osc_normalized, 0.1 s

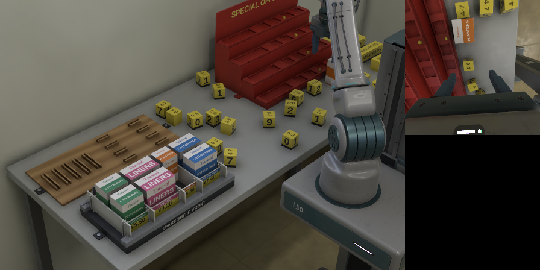R -364 -404 143, 0 0 -100, 8 100 0, 74. Base. Camera 1174 622 1115, -56 -59 -58, -72 69 0

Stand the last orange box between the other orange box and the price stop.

[-0.137, -0.007, -0.030, 0.000, 0.000, 0.000, -0.35, 0.000, 0.000, 0.000]
